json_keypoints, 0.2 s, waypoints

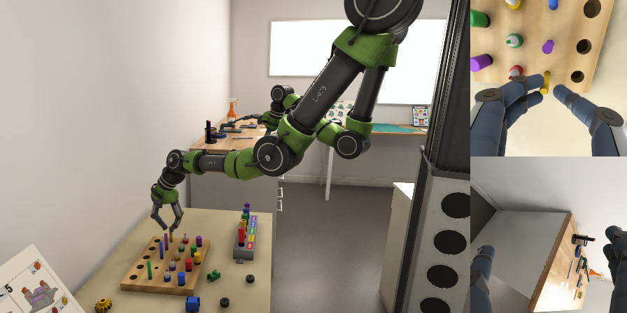R 569 -374 320, 80 -25 -54, 52 -16 84, 126, tips 0 -75 146, 12 74 147, -12 74 147. L 661 151 85, -6 -2 -100, 95 31 -6, 11, tips 0 14 145, 12 -14 147, -12 -14 147. Base. Camera 73 888 594, 40 -87 -28, -91 -42 0
{"right": {"points": [472.9, -344.3, 385.4, 531.0, -362.1, 258.8, 607.0, -386.0, 381.3], "thumb": [0.0, -74.9, 145.6], "index": [11.5, 73.7, 146.7], "middle": [-11.5, 73.7, 146.7]}, "left": {"points": [668.8, 153.6, 205.0, 676.0, 156.2, 84.3, 646.9, 146.5, 86.2], "thumb": [0.0, 14.2, 145.4], "index": [11.5, -13.8, 146.7], "middle": [-11.5, -13.6, 146.8]}, "base": [0.0, 0.0, 0.000]}

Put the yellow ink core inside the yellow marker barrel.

{"right": {"points": [472.5, -344.9, 385.3, 530.8, -362.9, 258.8, 606.9, -385.6, 381.4], "index": [11.5, 73.6, 146.8], "middle": [-11.5, 73.6, 146.8]}, "left": {"points": [668.7, 153.5, 202.2, 671.0, 154.5, 81.8, 652.1, 148.2, 83.1], "thumb": [0.0, 6.1, 145.4], "index": [11.5, -5.9, 146.8], "middle": [-11.5, -5.2, 146.8]}, "base": [-0.3, 0.4, 0.000]}
